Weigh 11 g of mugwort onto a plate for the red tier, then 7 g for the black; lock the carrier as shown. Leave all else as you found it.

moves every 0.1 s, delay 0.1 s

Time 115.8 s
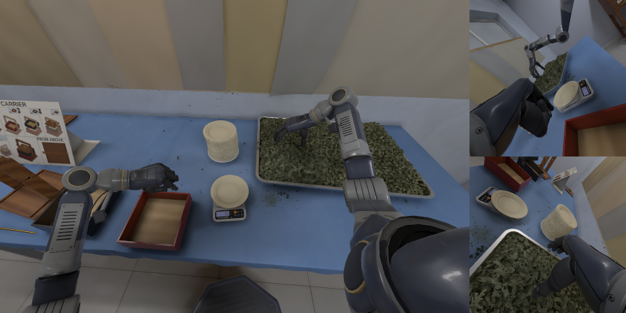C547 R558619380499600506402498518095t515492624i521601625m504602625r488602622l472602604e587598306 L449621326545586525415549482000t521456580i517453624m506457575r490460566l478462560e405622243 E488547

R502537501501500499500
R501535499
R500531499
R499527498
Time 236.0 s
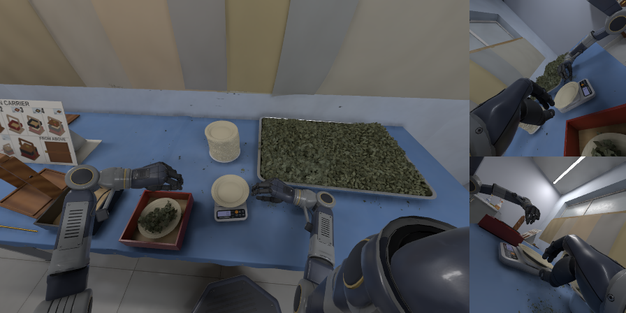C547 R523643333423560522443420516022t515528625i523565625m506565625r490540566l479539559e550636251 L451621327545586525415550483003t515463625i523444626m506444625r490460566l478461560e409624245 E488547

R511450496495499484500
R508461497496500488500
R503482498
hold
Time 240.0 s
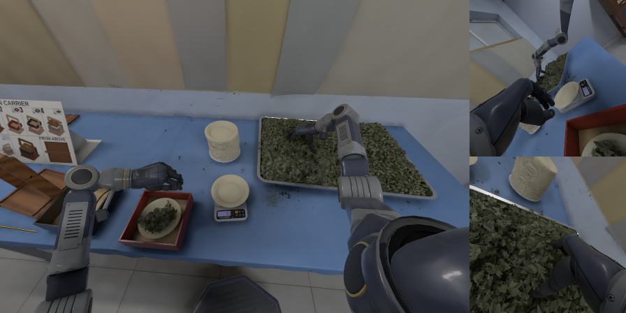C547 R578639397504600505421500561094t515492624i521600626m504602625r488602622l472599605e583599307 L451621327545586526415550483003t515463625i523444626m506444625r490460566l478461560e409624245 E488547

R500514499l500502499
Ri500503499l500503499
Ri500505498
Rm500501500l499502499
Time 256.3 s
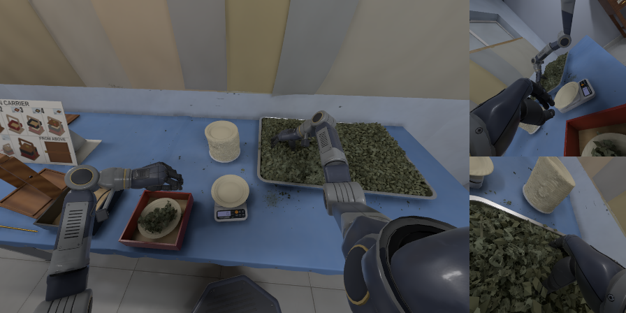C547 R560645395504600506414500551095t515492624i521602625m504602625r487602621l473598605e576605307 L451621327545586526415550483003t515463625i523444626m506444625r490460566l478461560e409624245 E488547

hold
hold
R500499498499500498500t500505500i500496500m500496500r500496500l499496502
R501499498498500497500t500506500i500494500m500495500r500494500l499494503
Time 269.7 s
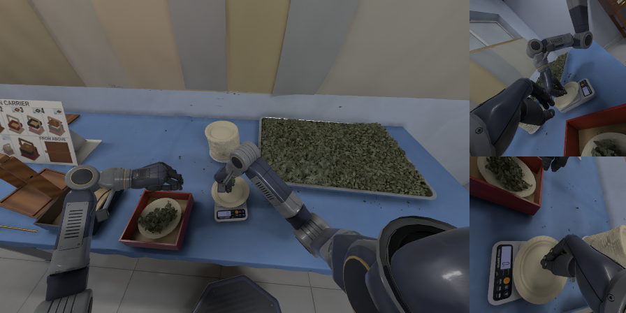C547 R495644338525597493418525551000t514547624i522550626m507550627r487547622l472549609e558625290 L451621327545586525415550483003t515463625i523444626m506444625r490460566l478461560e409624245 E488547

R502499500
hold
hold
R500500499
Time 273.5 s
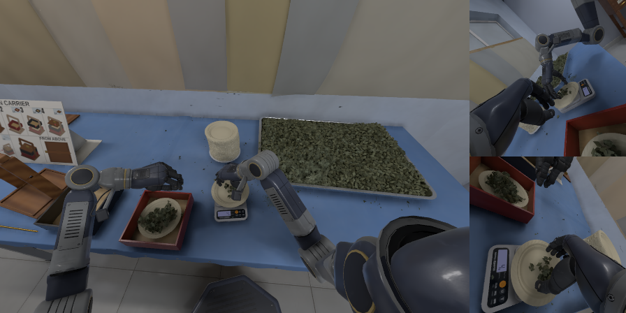C547 R495640338502600508414498551068t515506624i521588625m504588625r488589622l473588610e560631277 L451621327545586525415550483003t515463625i523444626m506444625r490460566l478461560e409624245 E488547

R503496497506499512500
R503496498506499511500
R503496498507499510500
R502498498504500506500
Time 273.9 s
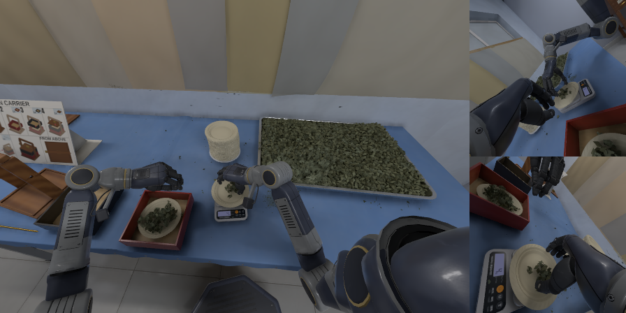C547 R496638338484597517415477548068t515506624i521588625m504588625r488589622l473588610e557635263 L451621327545586525415550483003t515463625i523444626m506444625r490460566l478461560e409624245 E488547

R501499499501500502500
hold
hold
hold
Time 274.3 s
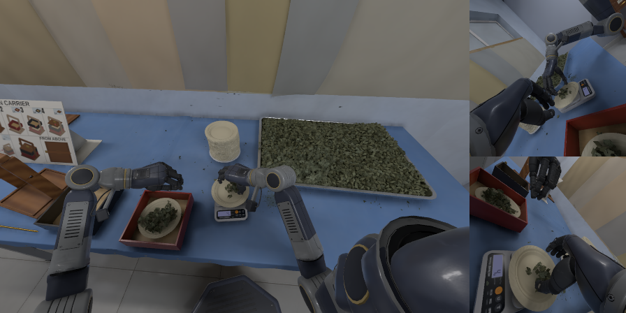C547 R496637338480596520416473547068t515506624i521588625m504588625r488589622l473588610e556635258 L451621327545586525415550483003t515463625i523444626m506444625r490460566l478461560e409624245 E488547

hold
R501487499t500493500i500507500m500507500r500507500l500507498
R504475501
R514476508499500498500m500506500l499507497
R524482515497500495500l499505498e519491536
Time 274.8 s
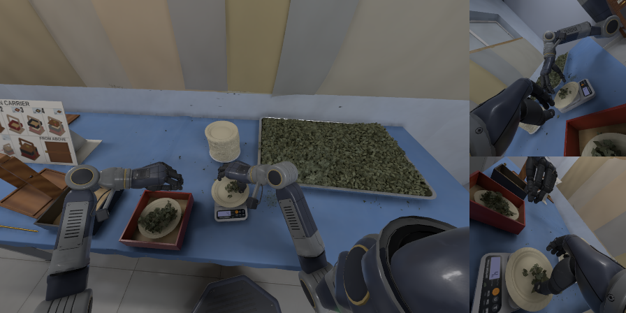C547 R497632338481596520416473547078t515501624i521594625m504593625r488594622l473592608e558635263 L451621327545586526415550483003t515463625i523444626m506444625r490460566l478461560e409624245 E488547

R533487521496501493500e522488537
R539490525495501493500
R541492526495501493500
R542492525495501492500
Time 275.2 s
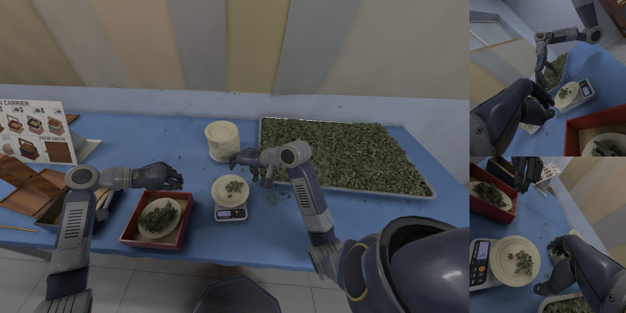C547 R511626347490598514415484549082t515499624i521595625m504595625r488596622l472595607e566629278 L451621327545586526415550483003t515463625i523444626m506444625r490460566l478461560e409624245 E488547

R541492525495500492500
R541492526496500492500
R541493526498501495500
R541494526499501498500
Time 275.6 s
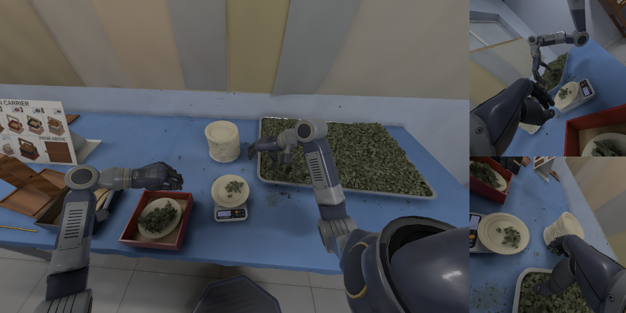C547 R529623359502600507414498550082t515499624i521595625m504595625r488596622l472595607e574621290 L451621327545586526415550483003t515463625i523444626m506444625r490460566l478461560e409624245 E488547

R541495526
R541495526500500499500
R541495527
R541495527e516477513
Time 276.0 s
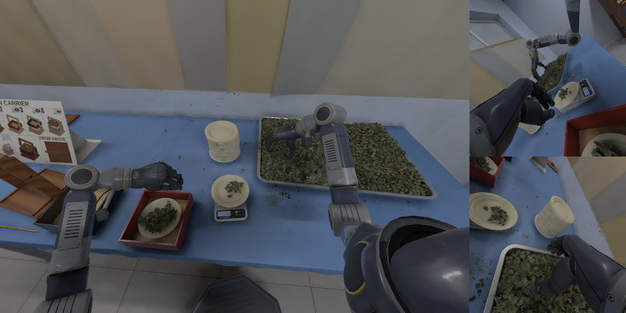C547 R548621371504600505414500551082t515499624i521595625m504595625r488596622l472595607e580613297 L451621327545586526415550483003t515463625i523444626m506444625r490460566l478461560e409624245 E488547

R541494526
R538495524
R523497514
R507498504
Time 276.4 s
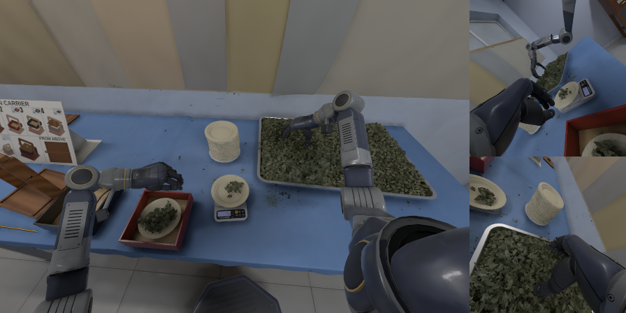C547 R566619383504600505414501551082t515499624i521595625m504595625r488596622l472595607e586603303 L451621327545586526415550483003t515463625i523444626m506444625r490460566l478461560e409624245 E488547

hold
hold
hold
hold
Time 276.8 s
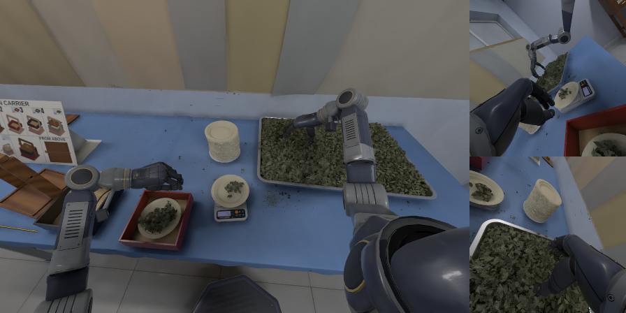C547 R568618384504600506414501551082t515499624i521595625m504595625r488596622l472595607e586601303 L451621327545586526415550483003t515463625i523444626m506444625r490460566l478461560e409624245 E488547

hold
hold
hold
R499499499
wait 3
R518501501500503500500
R536503504500506500500
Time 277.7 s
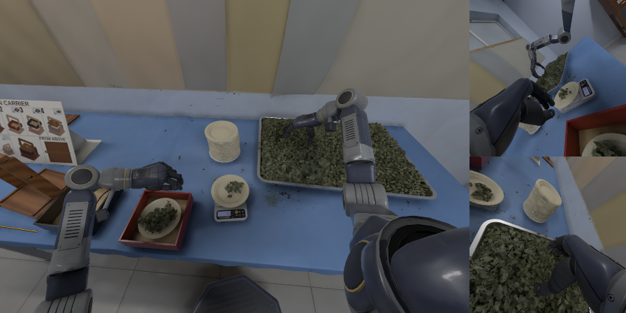C547 R568618384504600506414501551082t515499624i521595625m504595625r488596622l472595607e586601303 L451621327545586525415550483003t515463625i523444626m506444625r490460566l478461560e409624245 E488547

R543504505500507500500
R540506504500506500500
R530512503501504500500
R518519502501503500500
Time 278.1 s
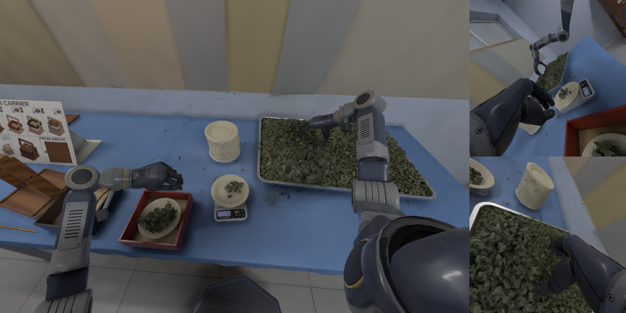C547 R586621387504600505420500560082t515499624i521595625m504595625r488596622l472595607e590598303 L451621327545586526415550483003t515463625i523444626m506444625r490460566l478461560e409624245 E488547

R508524500
R502526499
R499525499
R499522499
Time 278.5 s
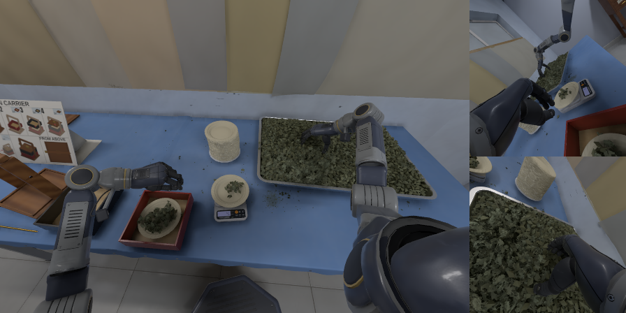C547 R590633388504600505421500561082t515499624i521595625m504595625r488596622l472595607e590600301 L451621327545586525415550483003t515463625i523444626m506444625r490460566l478461560e409624245 E488547

R499522499
R499520499
R499512498
R500503499
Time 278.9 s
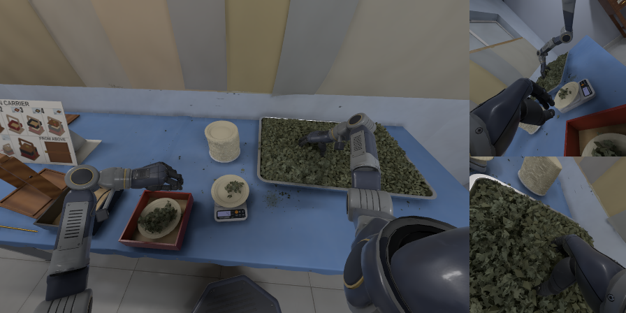C547 R589642388504600505421500561082t515499624i521595625m504595625r488596622l472595607e588603300 L451621327545586526415550483003t515463625i523444626m506444625r490460566l478461560e409624245 E488547

hold
Rt501500501
Rm501500500
hold
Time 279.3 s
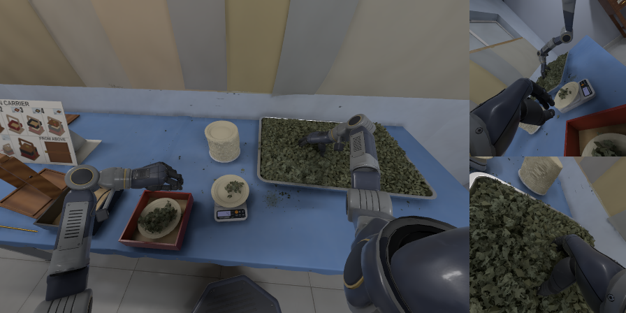C547 R590642388504600506421500561082t515498624i521595625m504595625r488596622l472595607e588604300 L451621327545586526415550483003t515463625i523444626m506444625r490460566l478461560e409624245 E488547

hold
R500499498499500498500t500501500i500496501m500497500r500498500l500497501
R501499498498500497500t500503499i500494500m499495500r500496500l500495502
R501499499497500497500i500495500r500496500l500494502
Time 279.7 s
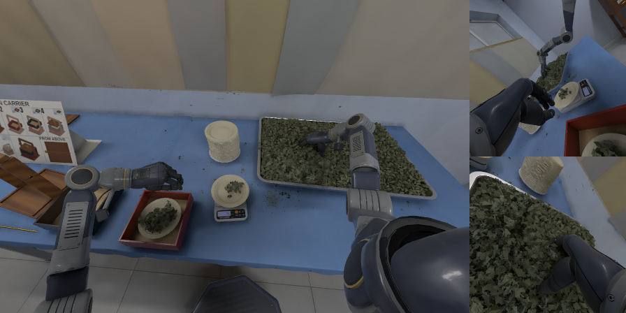C547 R590642387506600504421502561080t515499625i521594626m505594625r488595622l473592608e588604300 L451621327545586525415550483003t515463625i523444626m506444625r490460566l478461560e409624245 E488547

R501500498497501497500t499503500i500497500m500495500r500496500l500495501
R500500498498501497500t499505500i500495500m500495500r500496500l500496500
R500500498498500497500t500506500m500495500r500496500l500496500
R500499498498500497500i500496500m500495500r500495500l500496500
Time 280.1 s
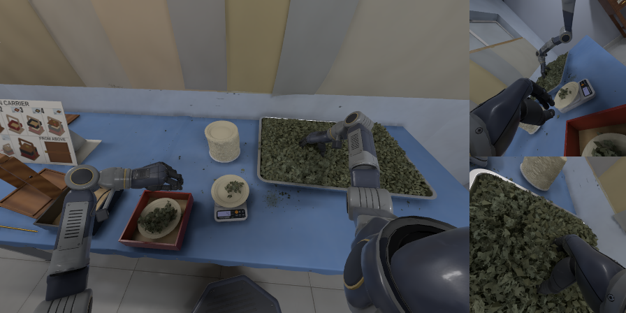C547 R590642387511599501421508561069t515504624i521588626m504588625r488590622l473586609e588603301 L451621327545586525415550483003t515463625i523444626m506444625r490460566l478461560e409624245 E488547

R501499498498500497500t500505500i500495500m500495500r500495500l500495500
R501499498497500497500t500505500m500495500r500495500l500496500
R500500498497500497500t500505500i500495500m500495500r500495500l500496500
R500499498498500496500t500505500i500495500m500495500r500495500l500496500
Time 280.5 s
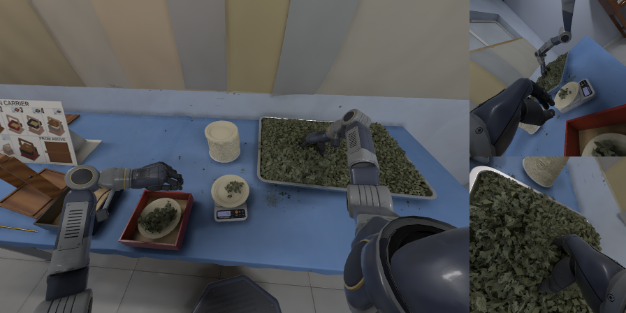C547 R591642386515599496422514561058t515510624i521582625m504582625r488584622l473581609e588601302 L451621327545586526415550483003t515463625i523444626m506444625r490460566l478461560e409624245 E488547

R501499498498501496500t500505500i500495500m500495500r500495500l500496500
R501499498498501497500t500505500i500495500m500495500r500495500l500496500e503495502
R501500498498500497500t500504500i500495500m500495500r500495500l500495500
R501500498498500497500t500504500i500495500m500495500r500495500
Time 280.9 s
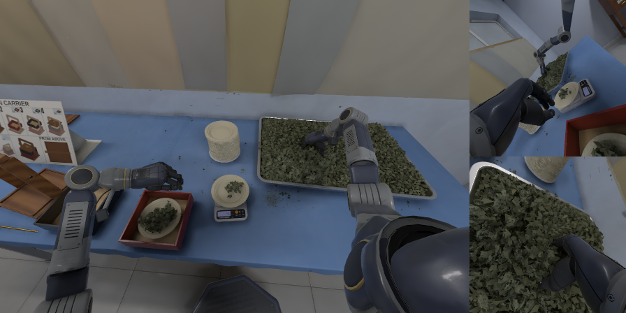C547 R592642386520598493423520561046t515515624i521577626m504576625r488578622l473576609e589600303 L451621327545586525415550483003t515463625i523444626m506444625r490460566l478461560e409624245 E488547

R500499498497500497500t500504500i500495500m500495500r500495500l500495500
R501499498497501497500t500504500i500494500m500495500r500495500l500495500
R501499499498501497500t500504500i500494500m500495500r500495500l500495500
R500499498498500497500t500505500i500494500m500494500r500494500l500495500
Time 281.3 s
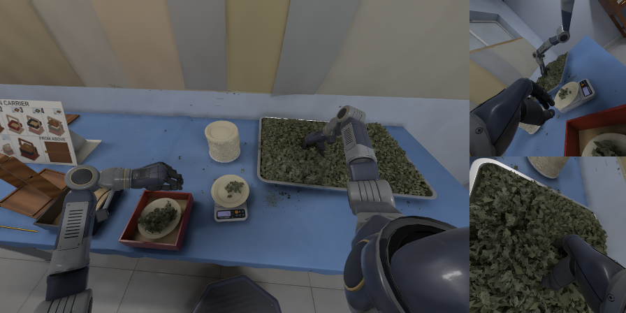C547 R592642385525596489425526561036t515520624i521570626m504570626r488572622l473570609e589599304 L451621327545586525415550483003t515463625i523444626m506444625r490460566l478461560e409624245 E488547

R500499498498500497500t500505500i500494500m500494500r500494500l500495500
R501500498498500497500t500505500i500494500m500494500r500494500l500495500
R501500498498500497500t500505500i500494500m500494500r500494500l500495500
R501499498498500497500t500505500i500494500m500494500r500494500l500495500
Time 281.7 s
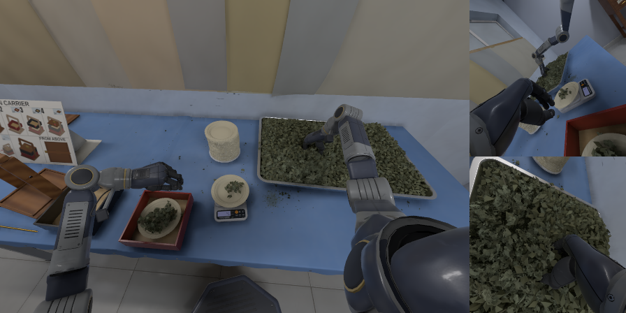C547 R593642385529595486426532560023t515525625i521563626m504563626r488565622l472564609e588598305 L451621327545586525415550483003t515463625i523444626m506444625r490460566l478461560e409624245 E488547

R501499498497501497500t500505500i500493500m500494500r500494500l500494500
R500499498497501497500t500506500i500493500m500494500r500494499l500494500
R500500498498500497500t500506500i500493500m500494500r500494499l500494500
R500500498498500497500t500506500i500492499m500494499r500494500l500494500
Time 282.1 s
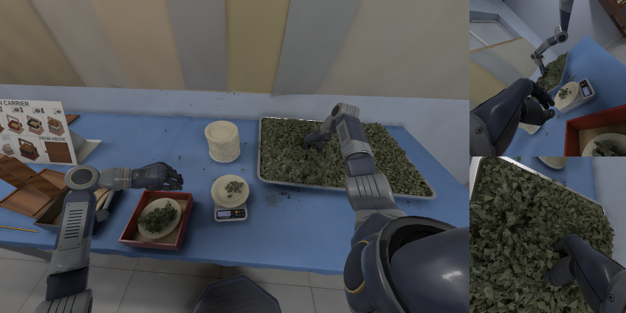C547 R593642385533592482428537559010t515531625i521556626m504555626r488557622l472557609e588596306 L451621327545586525415550483003t515463625i523444626m506444625r490460566l478461560e409624245 E488547

R501499498498500497500t500506499i500492498m500494499l500494500
Rt499507499m500494499r500495500l500495500
Rr500494500
Rt500505500m500497500
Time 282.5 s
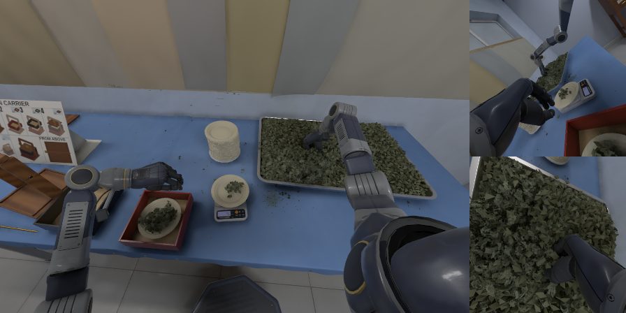C547 R594642384536591480429541558000t515536624i521549625m504548625r488551622l472550610e587595307 L451621327545586525415550483003t515463625i523444626m506444625r490460566l478461560e409624245 E488547

Rt500506500
Rt500507500
Rt500508499
Rt501507498m500498499
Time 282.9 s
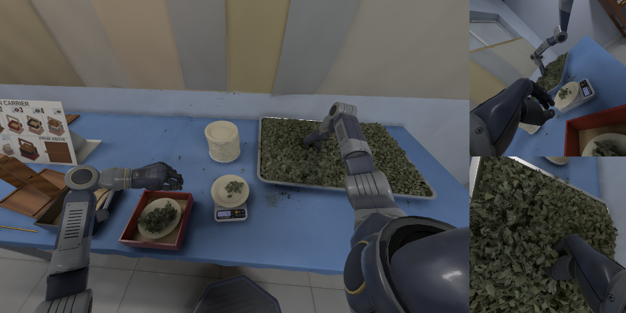C547 R594642384536591480429541558000t515539626i521549625m504548626r488547622l472549610e587595307 L451621327545586525415550483003t515463625i523444626m506444625r490460566l478461560e409624245 E488547

Rt502517493i499492497m501495497
R499491499t503526488i499486494m501492496
R499482499t504531484i498482492m501491495
R500477499
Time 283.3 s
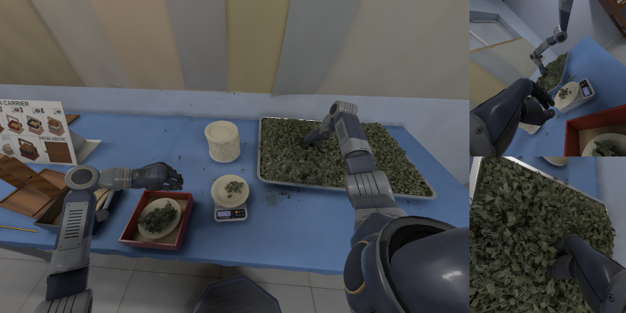C547 R593639384537591480429541558000t515548622i525548625m504545625r488547622l472549610e588595307 L451621327545586525415550483003t515463625i523444626m506444625r490460566l478461560e409624245 E488547

R500477498t504521489i495487494
R499477498i497486493
R499477499
R498479499
